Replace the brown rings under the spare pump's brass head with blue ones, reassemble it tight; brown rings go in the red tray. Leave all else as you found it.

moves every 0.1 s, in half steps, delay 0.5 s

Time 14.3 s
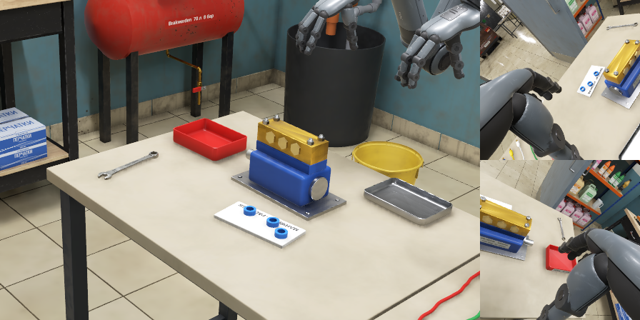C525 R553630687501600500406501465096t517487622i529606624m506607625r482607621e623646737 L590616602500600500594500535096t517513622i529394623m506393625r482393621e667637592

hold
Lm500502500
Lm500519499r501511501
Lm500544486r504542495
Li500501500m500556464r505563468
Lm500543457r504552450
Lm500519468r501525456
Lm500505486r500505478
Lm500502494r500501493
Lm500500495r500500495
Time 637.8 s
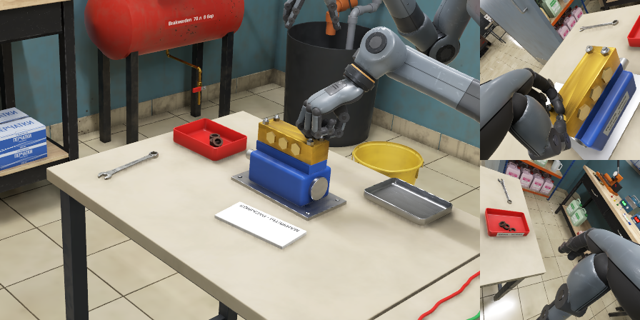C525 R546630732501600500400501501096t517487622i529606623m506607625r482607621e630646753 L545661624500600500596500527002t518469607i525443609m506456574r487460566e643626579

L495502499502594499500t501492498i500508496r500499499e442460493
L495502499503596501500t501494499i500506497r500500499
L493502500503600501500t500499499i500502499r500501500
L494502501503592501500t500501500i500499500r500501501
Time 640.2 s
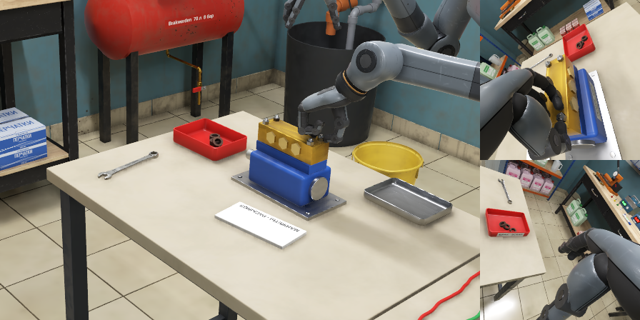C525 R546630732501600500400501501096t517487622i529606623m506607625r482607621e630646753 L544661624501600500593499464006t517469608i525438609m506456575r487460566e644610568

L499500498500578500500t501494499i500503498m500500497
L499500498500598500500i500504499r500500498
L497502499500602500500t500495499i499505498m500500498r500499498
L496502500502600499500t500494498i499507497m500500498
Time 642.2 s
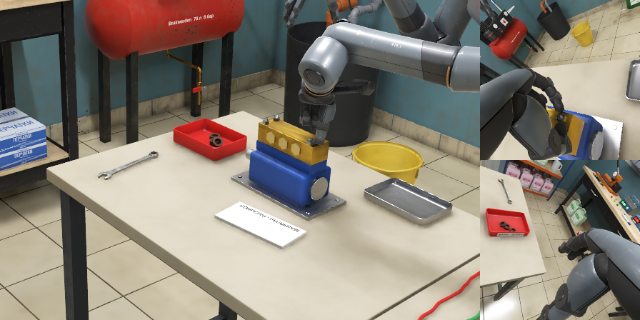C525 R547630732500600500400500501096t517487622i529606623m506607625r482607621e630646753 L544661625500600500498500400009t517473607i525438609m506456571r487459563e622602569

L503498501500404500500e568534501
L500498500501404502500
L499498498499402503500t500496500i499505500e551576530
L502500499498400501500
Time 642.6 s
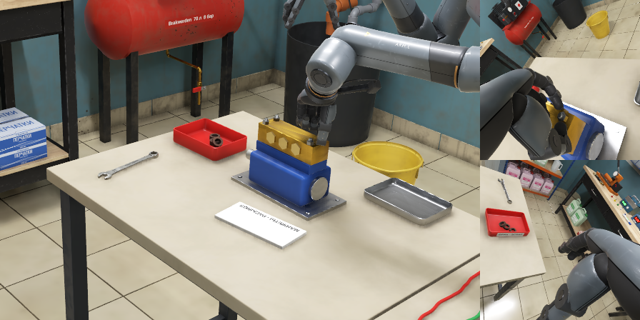C525 R546630732501600500400501501096t517487622i529606623m506607625r482607621e630646753 L544662625500600500523499403009t517471607i525436609m506456574r487460566e627600566

L502498499498396501500
L502498499498398501500t500500501i499505500
L503500501498418501500t500503500i499505500
L501500502498458501500t500503500
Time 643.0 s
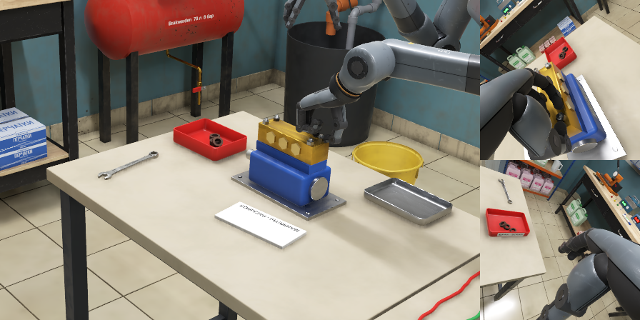C525 R546630732501600500400501501096t517487622i529606623m506607625r482607621e630646753 L544661624501600500581499442009t517471607i525436609m506456575r487460566e641604565

L500502500497510499500t501497499i500503498
L499502498497562499500m500500498r500500499
L500502500500594500500t501495499i500503498r500500498
L500502500500602500500t500495499i500504498m500500497r500500497
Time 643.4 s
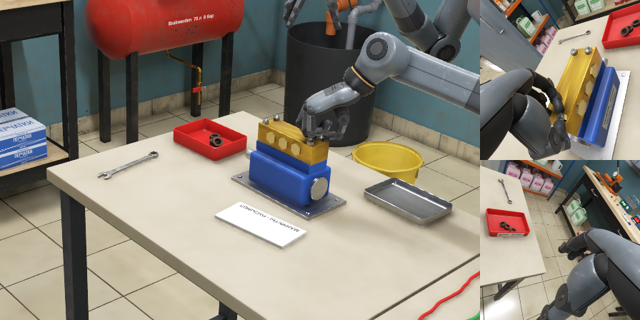C525 R547630732501600500400501501096t517487622i529606623m506607625r482607621e630646753 L545661624500600501599499513003t517468607i525442609m506456575r487460566e645623577

L498502501502602499500t500495498i500506497m500500497
L498502501502598499500t499495498i499507496r500499498
L496502498503598501500t500494498i500507496m500500498
L497504499503598501500
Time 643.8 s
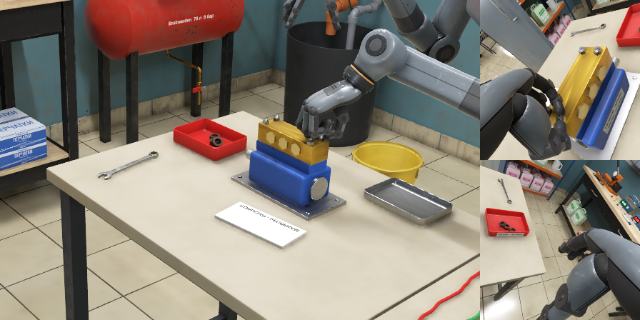C525 R546630732501600500400501501096t517487622i529606623m506607625r482607621e630646753 L545661625500600500598500519002t517469607i525444609m506456575r487460566e645623577

L497502499502598499500t500496499i500505498
L498502501502600499500t500499500i500501500m500500501
L499502503503586501500t500501500i500500499
L501500502503550501500t500502500i500499500
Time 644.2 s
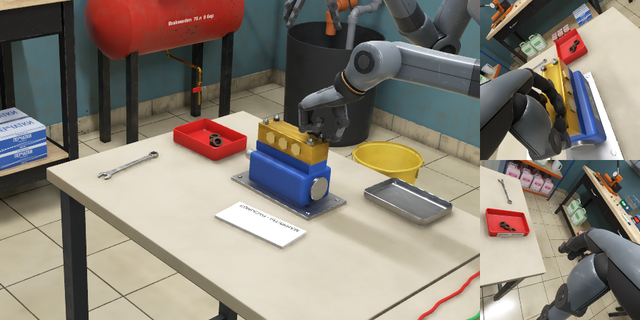C525 R547630732500600500400500501096t517487622i529606623m506607625r482607621e630646753 L545661625501600499580499440001t518468606i525444609m506456571r487459563e640604565

L502500499t500503500i500498500
Lt500503500i500497500
Li500496500
Lt500501500r500501501
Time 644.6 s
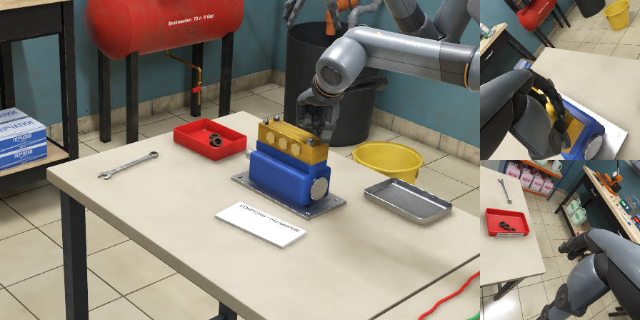C525 R547630732500600500400500501096t517487622i529606623m506607625r482607621e630646753 L544661625500600499520499402002t518468607i525442610m506456570r487459563e626600567

L498500501i501497500m500500502r500501502
Lm500500503r500501503
L501500502500498500500t499500501m500500503r500500503
L500500500500464500500m500500502
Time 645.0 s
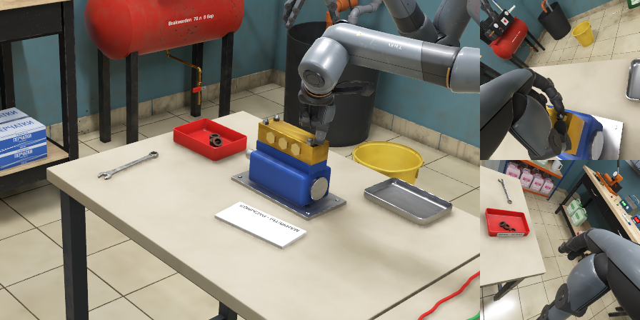C525 R546630732501600500400501501096t517487622i529606623m506607625r482607621e630646753 L544661625500600500499500400005t518470607i525440609m506456571r487459563e622602569

L501500497499420498500
L502500496497400499500m500500501e571476474
L503500498498400501500e573508489
L502500499501402502500e568540504
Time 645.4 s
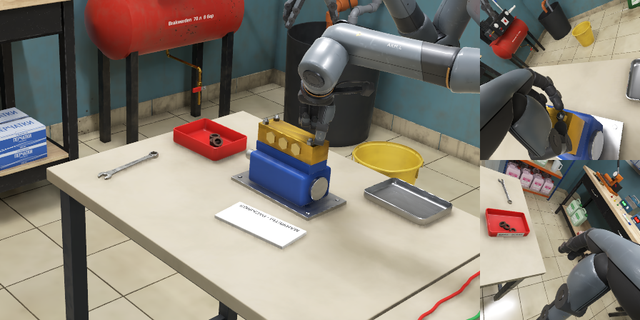C525 R546630732501600500400501501096t517487622i529606623m506607625r482607621e630646753 L544661625500600500499500400008t518471607i525437609m506456572r487460564e622602569

L500498500501402502500
L497498499499420503500t500495500i499505500
L497498499499456503500
Li499505500
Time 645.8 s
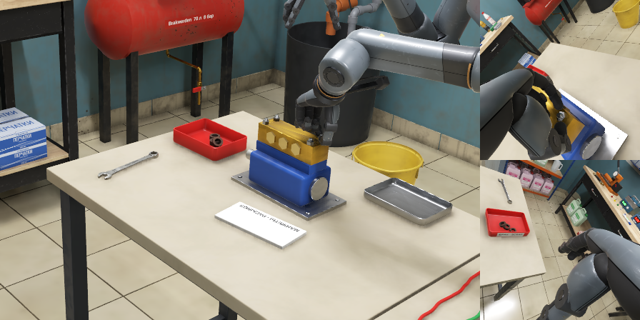C525 R546630732501600500400501501096t517487622i529606623m506607625r482607621e630646753 L544662625501600499545499411008t517471608i525437609m506456574r487460566e631599565

Lt501502500i500505500
Li500505500
Li500505500
Lt501494498i500505497m500500499r500500499
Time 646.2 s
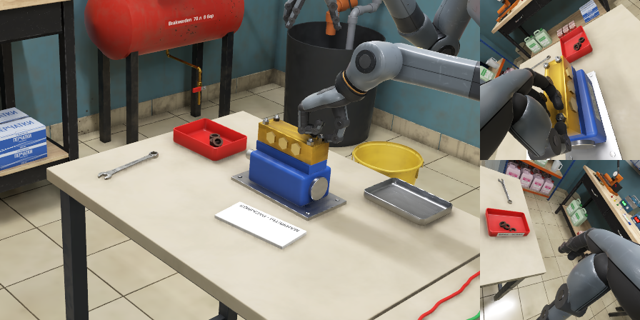C525 R546630732501600500400501501096t517487622i529606623m506607625r482607621e630646753 L544661624501600500591499458007t517470608i525437609m506456575r487459566e643609567

Lt501485494i499510493m500500497r500500497
Lt503479490i499515488
Lt502484493i499513491m500500497r500500497
Lt501490495i499509493m500500497r500500497
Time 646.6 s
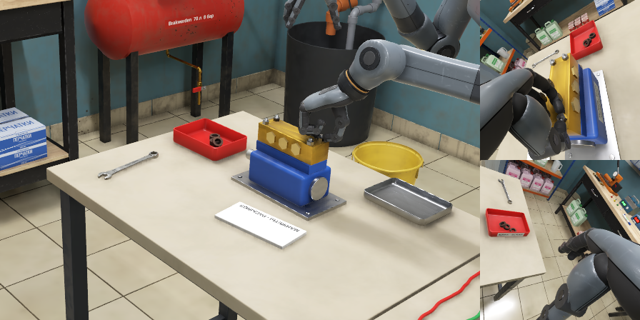C525 R546630732501600500400501501096t517487622i529606623m506607625r482607621e630646753 L544661624500600500593500464003t517470608i525443609m506456575r487460566e644610568

Lt501492496i499507494m500500497
L500500500500510500500m500500497r500500497
L500500500500528500500m500500497r500500497
L499500503501540502500
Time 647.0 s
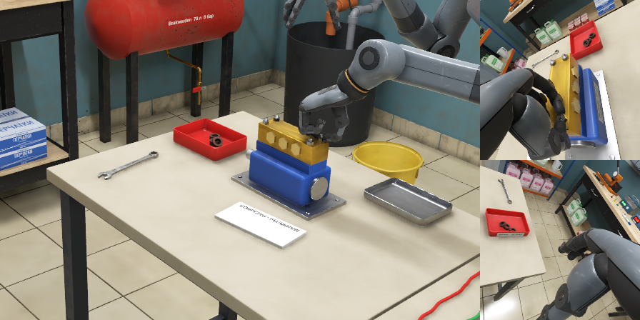C525 R546630732501600500400501501096t517487622i529606623m506607625r482607621e630646753 L544661624500600500593500463002t517468608i525444610m506456573r487459564e643610568

L499500503501546502500t501492497i499509495m500500497r500499498
L499500503500548500500m500500497r500499498
L498500501500546500500t502490496i499510495
L500500500502546499500t502488495i499511493m500499498r500499499e474486499
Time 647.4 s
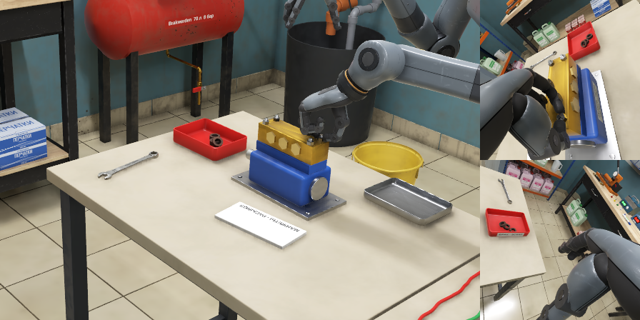C525 R546630732501600500400501501096t517487622i529606623m506607625r482607621e630646753 L544661624500600500591500458002t517468607i525443609m506456569r487459560e643609567

L500502500502546499500t502486494i499513492
L500502500500546500500t502484492i499515490r500499499
L500502500500548500500t502482491i499516489
L500502500500540500500t500490495i499510494
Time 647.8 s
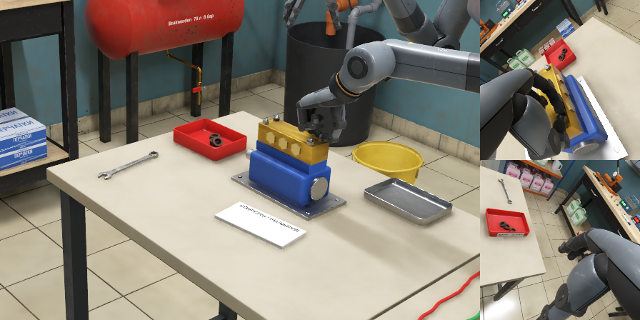C525 R547630732500600500400500501096t517487622i529606623m506607625r482607621e630646753 L544661625500600500572500430001t517468607i525444608m506456565r487458557e639601564

L500502500t500499499i500501499r500500501
Lt499501500i500499500
Lt500502500i500498500
L500502500t500503500i500498500
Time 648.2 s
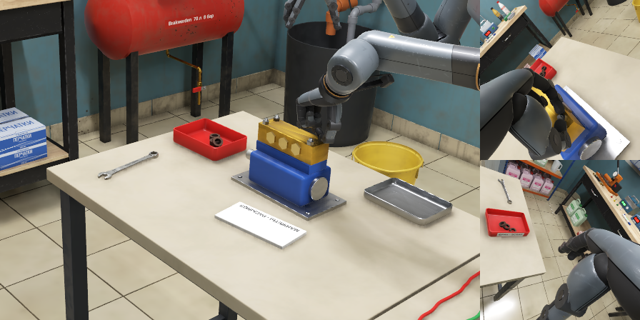C525 R547630732500600500400500501096t517487622i529606623m506607625r482607621e630646753 L544661625500600500544500410002t518468607i525444609m506455564r486457556e633599565

Lt500503500i500497500
Lt500504500i500496500
Lt500501500i501495500m500501502r500501502
Lm500500506r500501505
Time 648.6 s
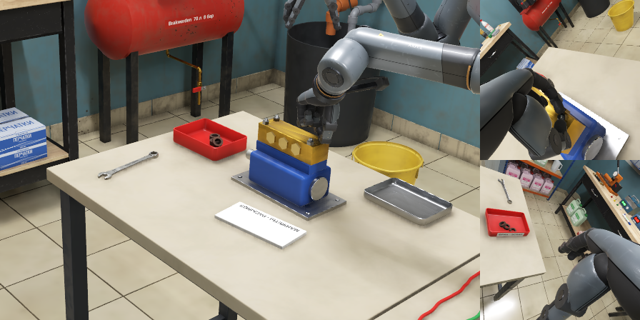C525 R546630732501600500400501501096t517487622i529606623m506607625r482607621e630646753 L544661625500600500532500405003t518468607i525443609m506455564r486457557e629600566

Lt499499500m500500506r500502506
Lm500500506r500501506
Lm500500505r500501505
Lm500501505
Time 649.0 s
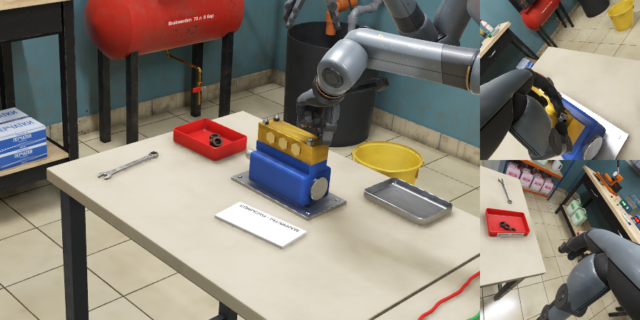C525 R546630732501600500400501501096t517487622i529606623m506607625r482607621e630646753 L544661625500600500532500405009t518472607i525439609m506455564r486457557e629600566

Lm500500503
hold
L502500499500484500500
L501502497499450498500
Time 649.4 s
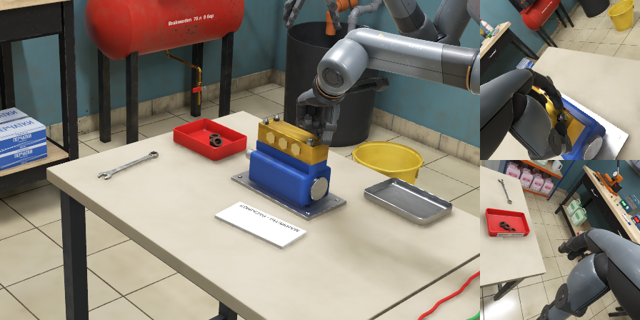C525 R546630732501600500400501501096t517487622i529606623m506607625r482607621e630646753 L544661625500600500532500405009t517472607i525436609m506456570r487459563e629600566

L501502495497424499500
L503500498500416500500e551508495
L503498501501430502500t500495500i499505500
L500498500501464502500
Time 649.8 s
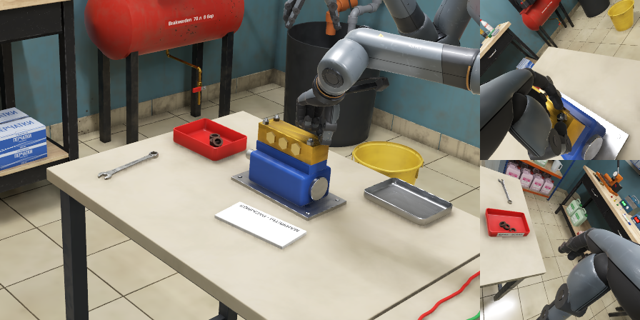C525 R546630732501600500400501501096t517487622i529606623m506607625r482607621e630646753 L544661625500600500533500406009t517472607i525436609m506456574r487460566e629600566

L498500501501490502500
L498500501i499505500
Lt500503500i499505500
hold
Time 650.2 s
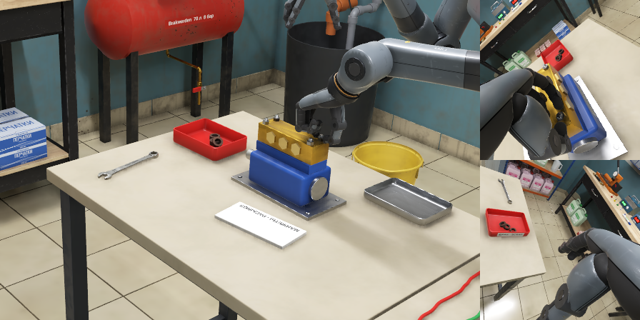C525 R547630732501600500400501501096t517487622i529606623m506607625r482607621e630646753 L545661624501600500576499436009t517471607i525436609m506456574r487460566e637599564

Lt501498499i500503498
Lt502490496i500508494m500500498r500500498
Lt503483493i499514490m500500497r500500497
Lm500500497
